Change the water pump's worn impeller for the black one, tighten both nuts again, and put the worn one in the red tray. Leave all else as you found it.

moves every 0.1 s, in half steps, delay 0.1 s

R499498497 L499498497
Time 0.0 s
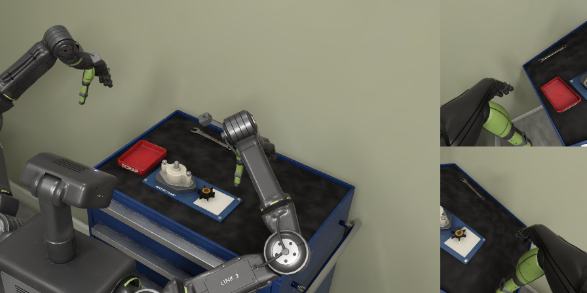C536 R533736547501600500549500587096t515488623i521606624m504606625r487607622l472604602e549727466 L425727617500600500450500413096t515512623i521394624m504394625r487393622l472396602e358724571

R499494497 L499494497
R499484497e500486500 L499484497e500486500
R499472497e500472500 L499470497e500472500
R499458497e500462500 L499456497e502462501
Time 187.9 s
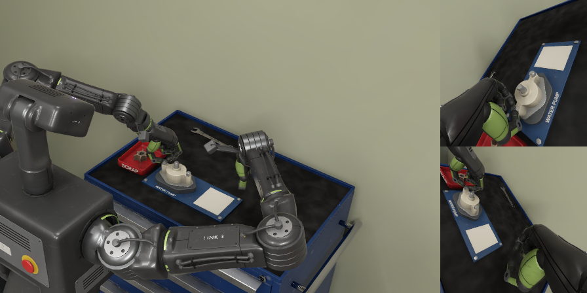C536 R530752554500600501505499600010t517529607i518564608m506544574r490540566l479539560e542708455 L476774598499600500404499471002t518465606i518441607m506456567r490459560l478459554e378711600

L499500497499568497500t500492496i501507497l500500499
L499500497499544497500t500497499i500503499m500501500r501501500
Lt500501500i499499500m500501501r501501501l500500501
Lt501503501i500497500l500500501
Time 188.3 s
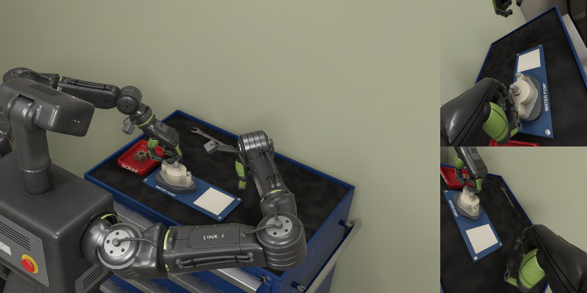C536 R530752554500600500505500600010t517529607i518564608m506544574r490540566l479539560e542707455 L476774598500600500401500511002t517466606i518441607m506456566r490458559l478459553e377717601

L498500499t501504501i500496500m500500501
Lt500503500
Lm500500502r500500502l500500501
L496496498500496500500m500500504l500500502
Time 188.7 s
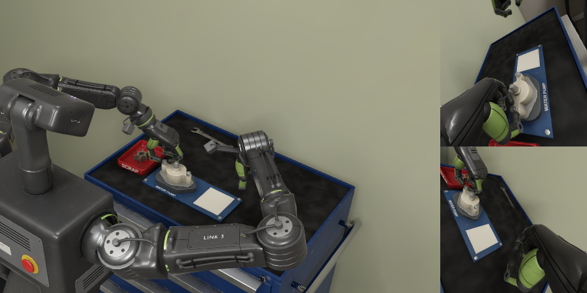C536 R530752554500600501505499600010t517529607i518564608m506544574r490540566l479539560e542707455 L476774598500600500401500511007t518469607i518438607m506456567r491459560l478459554e377717602

L496498500500472500500m500500505
L496498500500444500500m500500505r499500502e499480497
L496498498500430500500l500500502
L496498500500422500500i499499501r500500502
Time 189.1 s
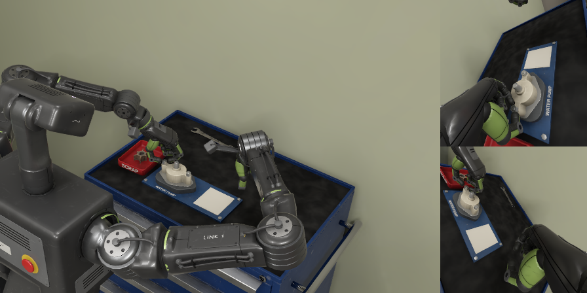C536 R530752554500600500505500600010t517529607i518564608m506544574r490540566l479539560e542707455 L476774598500600500401500483007t518469606i518437607m506457573r490459562l478459556e377715601

L496498498500418500500m500500501r500500502
L498498499500416500500r500500502l501500501
L498498499500404500500
L496498498500390500500r500501501
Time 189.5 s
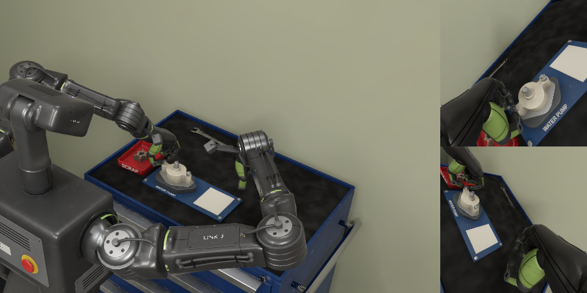C536 R530752554500600500505500600010t517529607i518564608m506544574r490540566l479539560e542707455 L476774598500600500430500429007t518469606i518436608m506457574r490459565l478459558e383711600

L496498498502384501500r500501501l500501501
L497498496502382501500t500495500i501505500l500502502e603502465
L496498495500382500500t500496500
L496498495499390502500t500501500i500503500e588500455
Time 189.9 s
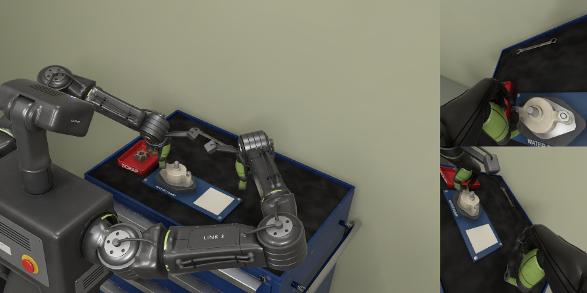C536 R530752554500600500505500600010t517529607i518564608m506544574r490540566l479539560e542707455 L476774598501600500509500400005t517468607i518438608m506457574r490460566l478461559e403710595

L495500497499426502500t501497498i500502498m500500499r500500499l501500499
L496498498499478502500m500500498r500499498l501499498
L496500500497538501500t501495498i501503498m500500497e477488510
L496498503498590499500t500497499r500499498l500499498
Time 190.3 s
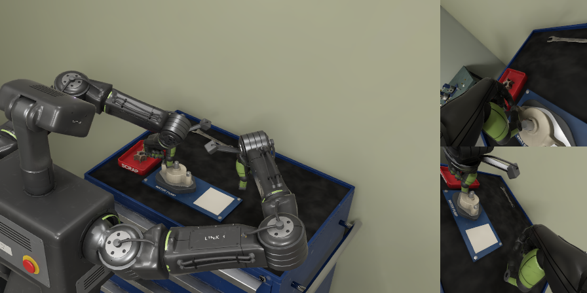C536 R530752554500600500505500600010t517529607i518564608m506544574r490540566l479539560e542707455 L476774597500600500545500411002t518466605i518441607m506457573r490460565l479461558e414711589

L495500502500612500500t500496499
L496500503500616500500t500495498i500503499m500500499r500500498
L496500503500618500500t500494498m500500498l500500499
L497500501498616499500t500494497i501504498r500500498l500500498e403514527
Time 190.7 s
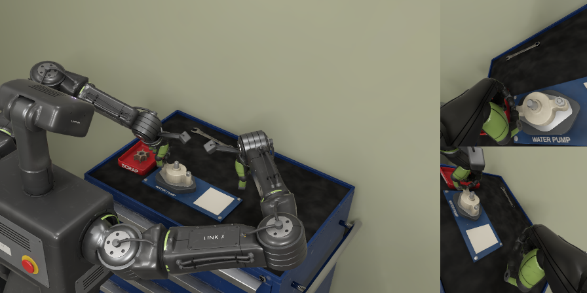C536 R530752554500600501505499600010t517529607i518564608m506544574r490540566l479539560e542707455 L476774597500600500465500406002t518466606i519442607m506457571r490459563l479460557e398708596

L497500501498606499500t500493497i501505498m500500498
L498500499498594499500i501506498m500500498r500499498
L498500499501586498500t500492496r500499498l501500499e461514507
L498500499499580497500i501507497m500499498l501499498
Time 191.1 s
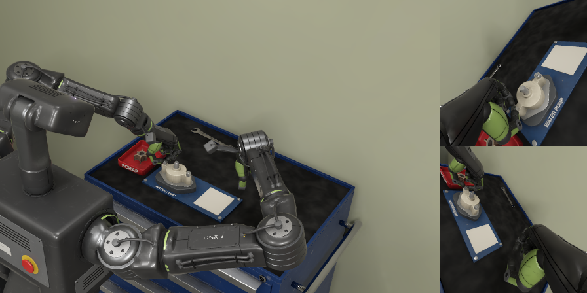C536 R530752554500600500505500600010t517529607i518564608m506544574r490540566l479539560e542708455 L476774598499600500410499456001t518465606i519441607m506457568r490459561l478460555e380711600

L498500499498574499500t500491495i501508496m500499498r500499498
L499500497498570499500t500492496i501507497
L498498499499546497500t500496498i501503499m500501500r499500500
L498498499499514497500t500501500i500499500m500501501r500501501l500501501
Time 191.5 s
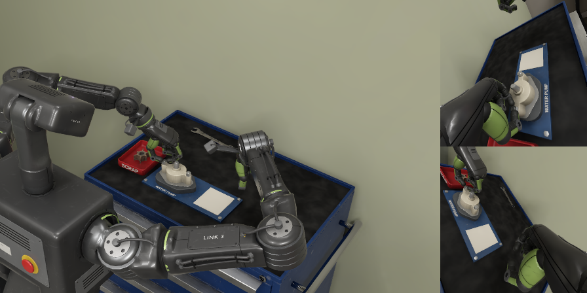C536 R530752554500600501505499600010t517529607i518564608m506544574r490540566l479539560e542707455 L476774598499600500400499507002t518465606i518441607m506456566r490458559l479459553e377716601

L498500499500478500500t500503500i500497500
L496500500500446500500t500504500m500500501e499480497
L496500500500430500500t500503500e501486498
L496498500500424500500i500498500m500500503r500500502l500500502
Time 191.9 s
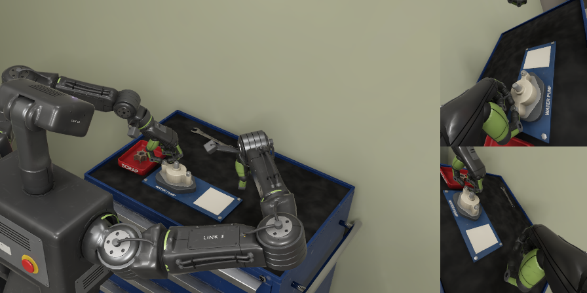C536 R530752554500600500505500600010t517529607i518564608m506544574r490540566l479539560e542708455 L476774598500600500401500484006t518468606i518439607m506456567r490459560l479460554e377715601

L496498498500420500500m500500505l500500503
L498498499502416501500
L498498499502404501500m500500503r500500502
L496498498501392498500m500500502l500500502e586490481
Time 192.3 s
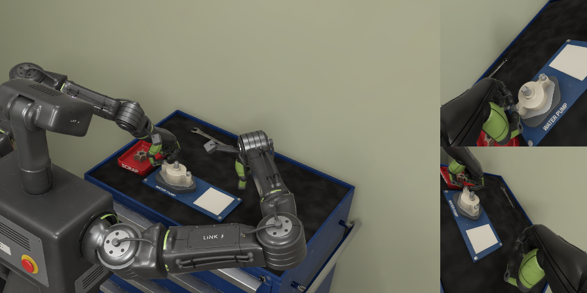C536 R530752554500600500505500600010t517529607i518564608m506544574r490540566l479539560e542707455 L476774598499600500429499430007t518469606i518437607m506457572r490459562l478460557e383712600

L497496496501384498500m500500502r500500502
L497496496500384500500t500497501i500503501r500501503l501501502e603500465
L497498496499384502500t500495501i500504501
L496498495499386502500t500498500i500504500e593502455
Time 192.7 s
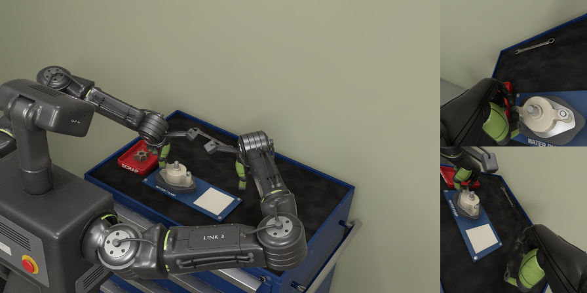C536 R530752554500600500505500600010t517529607i518564608m506544574r490540566l479539560e542707455 L476774598501600500506500400006t518468607i518438608m506457574r490460565l479461559e402711596

L496500495499422502500t500497498i500502498e564490463
Li500502498m500500498r500500499l500500498
L495498502499532502500t500497498i500502498r500499498
L494498504500586500500i500502500m500500497
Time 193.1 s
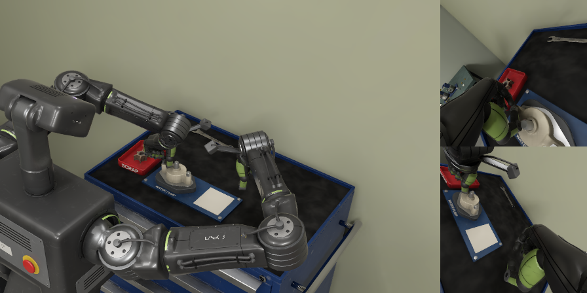C536 R530752554500600500505500600010t517529607i518564608m506544574r490540566l479539560e542707455 L476774597500600500546500411002t517466606i518441607m506457573r490460565l479461559e414711589

L495500502498610499500t500496499r500500498l500499499
L496500503498616499500t500495498i500502500m500500498l500499499
L496500503500618500500t500494498i500503499r499500498l500499498
L497500501500618500500t500493497i501504498m500500498e403512527
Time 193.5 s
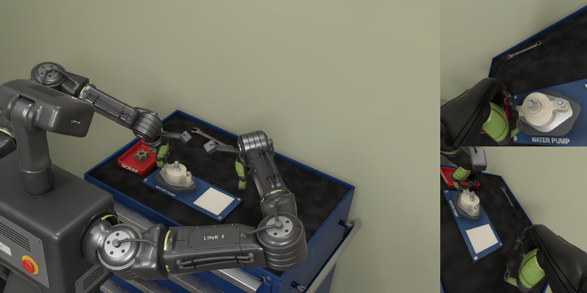C536 R530752554500600501504499600010t517529607i518564608m506544574r490540566l479539560e542707455 L476774597500600500467500406002t518466606i518442607m506457571r490460563l479460557e398709596

R498498499 L499500502500608500500i501505498r500499498
L500500500498592499500t500493497i501506498m500500498r500499498l500500499
L498500499498586499500t500492496m500499498r500499498l501500498e458516508
L498500499499580497500t500491496i501507497m500499498r500499498
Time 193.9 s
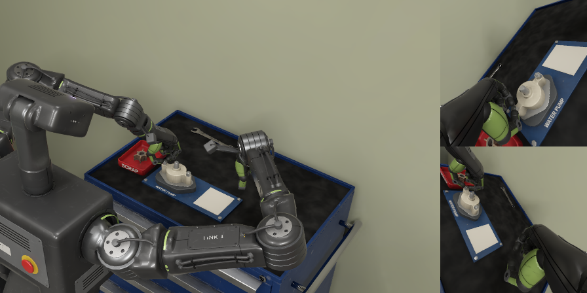C536 R530752554500600501505499600010t517529607i518564608m506544574r490540566l479539560e542708455 L476774598499600500411499455001t518465606i518441607m506456568r490459561l478460555e381712600

L498500499499574497500t500491495i501508496m500499498
L498498499498572499500i501507497m500500498r500500498l500499499
L499498497498550499500t500497498i500503498m500501500r499500500l500499500
L498500499499516497500t500501500i500499500m500500501r500500501l500500501
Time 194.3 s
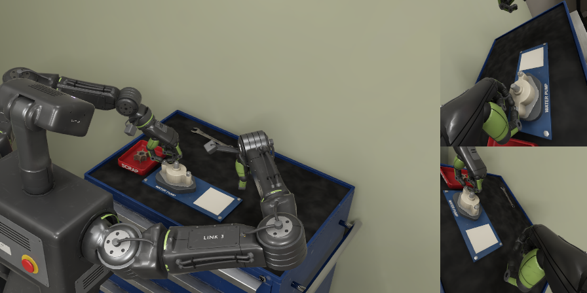C536 R530752554500600500505500600010t517529607i518564608m506544574r490540566l479539560e542707455 L476774598499600500400499507002t518465606i518441607m507456566r490458559l479459553e377717601

L498500499501478498500t501503500i500497500
L496500500500446500500t500504500
L496498498500432500500t500503500
L496498498500426500500i500498500m500501503r500501502l500500501
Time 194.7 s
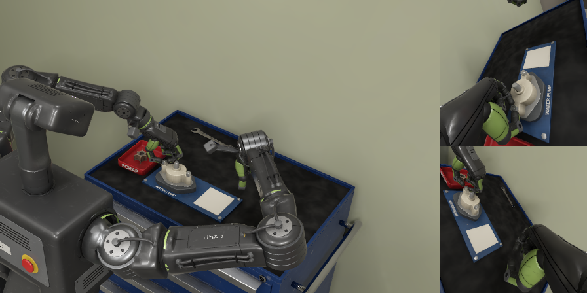C536 R530752554500600500505499600010t517529607i518564608m506544574r490540566l479539560e542707455 L476774598500600500401500485006t518468606i518439607m506456567r490458560l478460555e377715601

L498498499500420500500m500501505r500502503l500501503
L497498501500418500500m500501505r500502503l501502503
L496498498500406500500t500501500m500500504r500501503l501501503
L496498498500392500500l500500502
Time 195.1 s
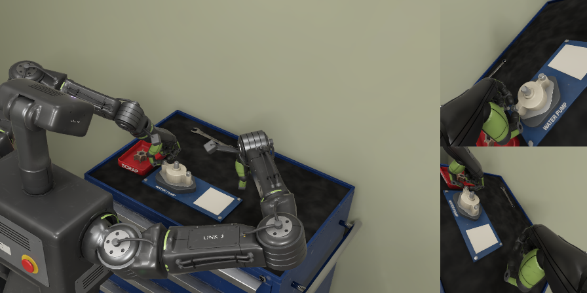C536 R530752554500600500505500600010t517529607i518564608m506544574r490540566l479539560e542707455 L476774598500600499427499431007t518469606i518437607m506457572r490460563l479461557e382711600

L496498498502386501500r500500502e600492472
L497496496502384501500t500498500i500502500m500500501l500500501
L497496496502382501500t500495500i500504500
L496498495500384500500e591514459
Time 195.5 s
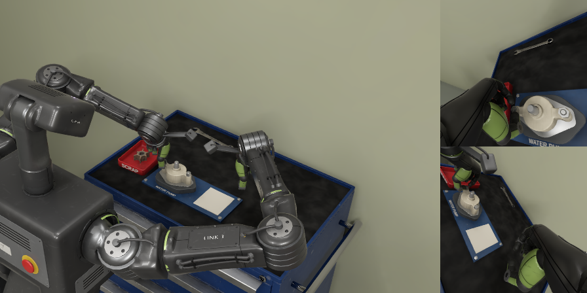C536 R530752554500600500505500600010t517529607i518564608m506544574r490540566l479539560e542708455 L476774598501600500504500400007t518469606i518438607m506457574r490460565l478461559e402710595

L496500495500418500500t500500499i499500500
L496498498499466502500t501495497i501504497m500500499r500499499l500500499e530496482
L496500500497526501500i501504498m500500497r500499498l500500498e487478503
L496498503498582499500t500496499r500500498l501500497
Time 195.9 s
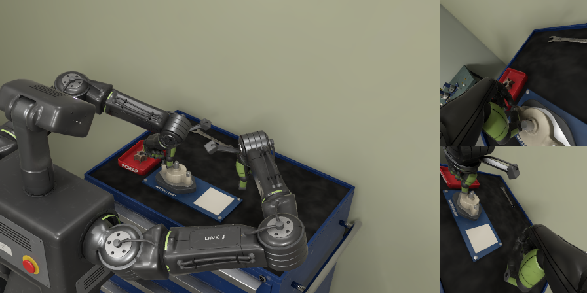C536 R530752554500600500505499600010t517529607i518564608m506544574r490540566l479539560e542707455 L476774597500600500547500412002t518466605i519441606m507457574r490460565l479461559e414711589

L494500504500610500500t500496499i500504499m500500497r500500497l501499498
L496500503500616500500t500494498i500504499m500500498l500499498
L496500503499618502500t500493497i501505498m500500498
L497502501497618501500t500492497i501506498m500500498r499499498l500500499e402512528
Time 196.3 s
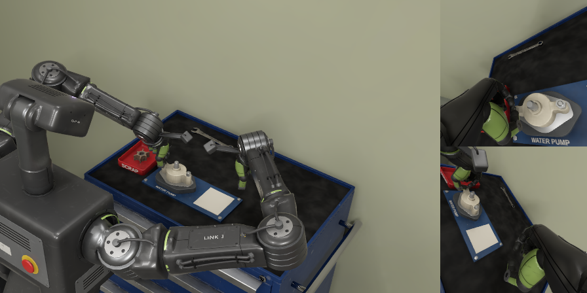C536 R530752554500600501505499600010t517529607i518564608m506544574r490540566l479539560e542707455 L476774597500600500469500405002t518466606i518442607m507457570r490460562l479460556e399708596

L497502501498608499500t500491496i501507497m500500498l500500499
L498500499499594497500m500499498l500500498
L498500499501586498500t500490495i502508496m500499498r500499498l500499498e453514508
L498500499500582500500i502509496m500499498r500499498
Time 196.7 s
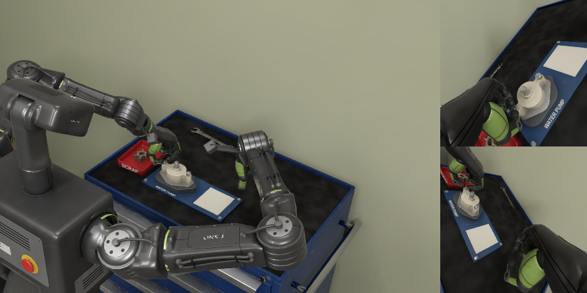C536 R530752554500600500505499600010t517529607i518564608m506544574r490540566l479539560e542707455 L476774598500600500412500453002t518466606i518442607m507456568r490459560l478460554e381711600

L498500499498574499500t500489494m500500497r500499498l501499498
L499500497499572497500r500500498l500500498
L499500497499552497500t500495497i500504498m500500499r500500499l500500499
L496500498498522499500t501500500i500499500m500500502r500500501l500500501
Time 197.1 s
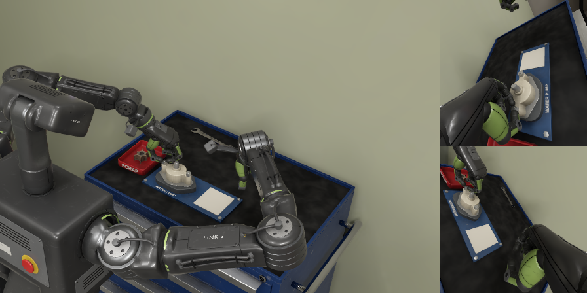C536 R530752554500600501505499600010t517529607i518564608m506544574r490540566l479539560e542708455 L476774598500600500400500506002t518465606i519442607m507456565r490458558l478459552e377715601

Lt501503500i500498500
Lt500504500i500497500
hold
Li500498500m500500501r500500501l500501501
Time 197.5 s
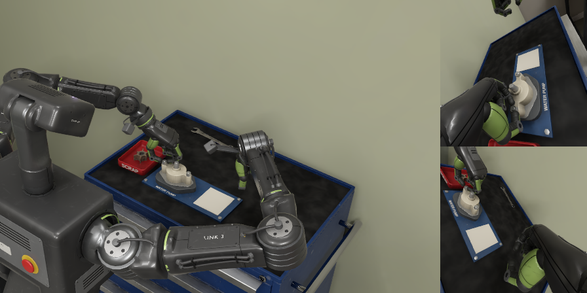C536 R530752554500600501505499600010t517529607i518564608m506544574r490540566l479539560e542707455 L476774598500600500401500510006t518468606i519439607m507456567r490458559l478459553e377717602

Li499498500m500501504r500500502l500500502
L498498499501480498500m500501505r500500503l500500503
L497498501500450500500m500500505r500499503e499480497
L496498500500434500500m500500504r500500502e504482497
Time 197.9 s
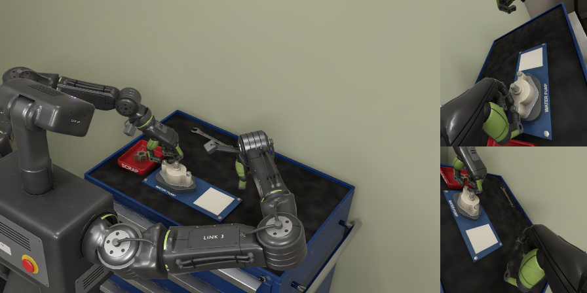C536 R530752554500600500505500600010t517529607i518564608m506544574r490540566l479539560e542708455 L476774598500600500400500499007t518469606i518437607m507457571r490458561l478459556e377716601

L496498498502426501500r500500502l500500502
L496498498500420500500
L497498501500418500500r500500502
L498498499500408500500r500501501l501501501
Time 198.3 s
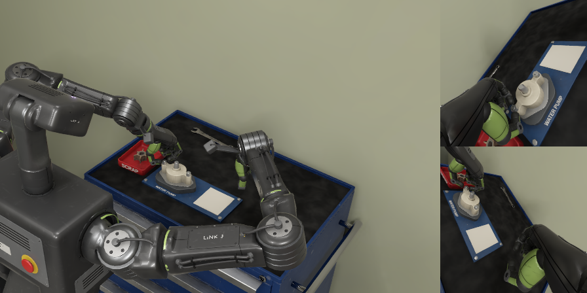C536 R530752554500600500505500600010t517529607i518564608m506544574r490540566l479539560e542707455 L476774598500600500416500446007t518469606i518437607m507457574r490458564l478459558e380712601

L496498498500394500500r500501501
L495498497502384501500r500501501e599492474
L496498498502384501500t500499500r500501501l501501501
L497498496502382501500t499495500i500504501r500501501e601508462
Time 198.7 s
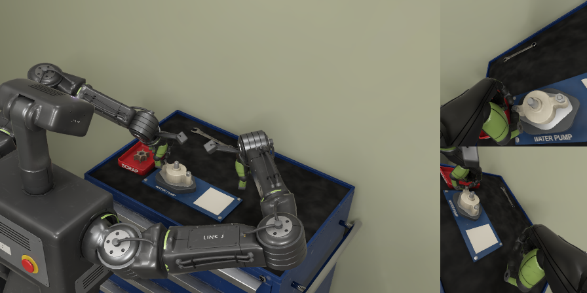C536 R530752554500600500505500600010t517529607i518564608m506544574r490540566l479539560e542707455 L475774598500600500481500402007t518469606i518437607m507457574r490459565l478460559e395710597

L496500494499384502500t499499500e595504455
L496498495499414502500t500501500i500504500e569496461
L496498498500460500500t501499499i500501499
L496498500500520500500t501495498i501503498m500500498r500500498l500500498
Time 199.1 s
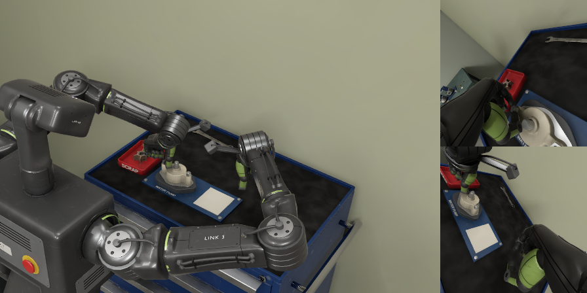C536 R530752554500600500505500600010t517529607i518564608m506544574r490540566l479539560e542707455 L476774597500600501549500413005t517468606i518441608m507457574r490460566l479461560e414711590

L495500502497576501500t501494498i501503498m500500497r500500497e450482524
L495500502498608499500t500499500i500502500m499500500r500500501l500500501
L495500502500618500500t500497499i500503499m499500500r500499500l500499500
L496500503500620500500t499495498i500504499m500500499r500499499l500499499
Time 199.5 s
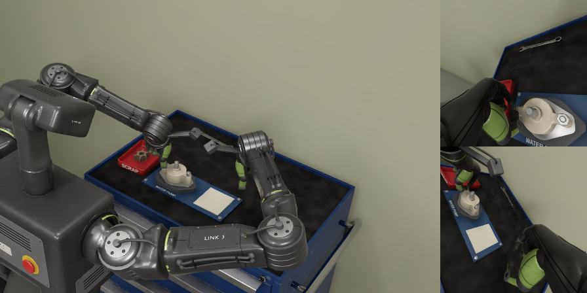C536 R530752554500600501505499600010t517529607i518564608m506544574r490540566l479539560e542707455 L476774597500600500493500400002t518466606i519442607m506457572r490460565l479461559e405708594

L499500502498618499500i501505498m500500497r500500497
L500500500498608499500t500493497i501506498r500500497l500500498
L498500499500596500500m500500497r500500497l500500498e437516513
L499500497498586499500t501492496i501507497m500500497l500499498
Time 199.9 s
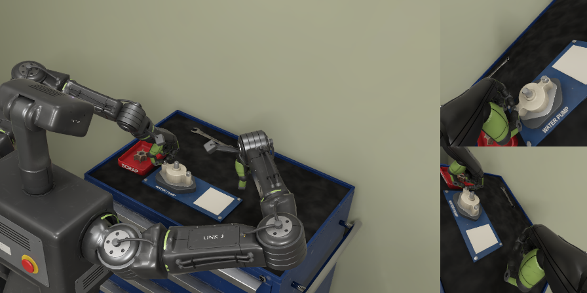C536 R530752554500600500505499600010t517529607i518564608m506544574r490540566l479539560e542707455 L476774598499600500421499439002t518466606i519442607m506457570r490459562l478460557e384711600

L499500497499580497500t501492496r500499497l501499498
L499500497499574497500t501491495i501508496m500500497l501499498
L499498497498572499500r500499497l500499498
L499498497498556499500t501495498i501505498m500500499r500500499l500500499
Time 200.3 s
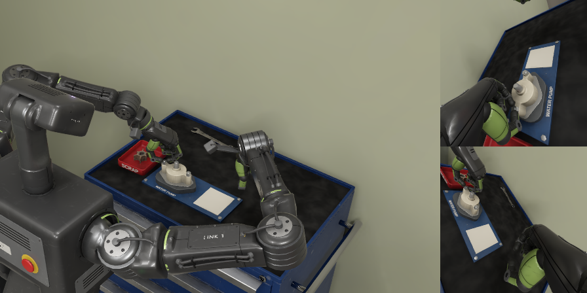C536 R530752554500600500505500600010t517529607i518564608m506544574r490540566l479539560e542707455 L476774598499600500400499493002t517466606i518442607m506457566r490458559l479459554e377714601

Lt500501500i500501500m500500502r500501501l500501501
L496500498501488498500t500502500i500498500m500500502r500500502l500500502
L495500497502454501500t500504502i500496500r500500502l500500501
L494500499502434501500t500504501e504482497
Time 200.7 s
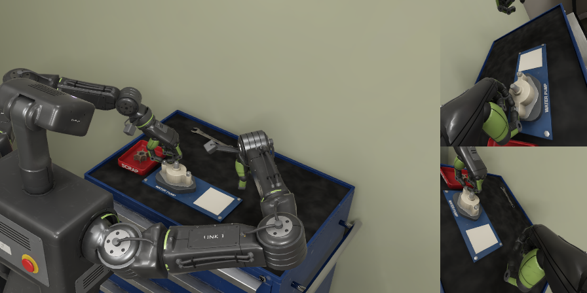C536 R530752554500600500505500600010t517529607i518564608m506544574r490540566l479539560e542707455 L476775598500600500400500500003t517467606i518441607m506457567r490459560l478459555e377718602

L497498501501426498500t500502500
L497498501501420498500i499498500m500500502r500501502l500500501
L497498501500418500500m500500504r500501503l501502503
L496498500500410500500m500500505r500501503
